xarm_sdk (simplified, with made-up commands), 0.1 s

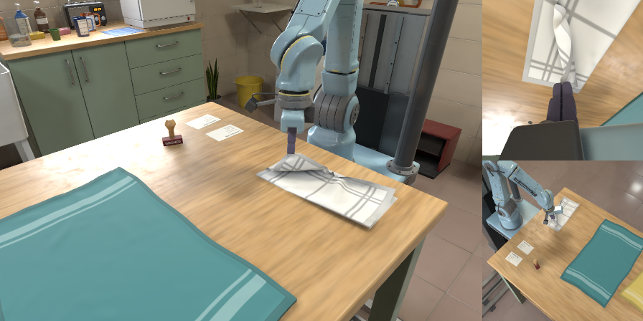R 387 105 59, 12 11 -99, 77 62 16, 0. Base. Camera 896 511 415, -57 -64 -52, -74 68 -2
arm.set_servo_cartesian([386.8, 105.4, 59.0, 170.7, -0.4, 128.7])
arm.set_gripper_position(5)
base.move(0.0, 0.0, 0.0)

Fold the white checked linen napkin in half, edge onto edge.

arm.set_servo_cartesian([365.8, 88.5, 52.6, 165.9, 0.1, 133.2])
arm.set_gripper_position(3)
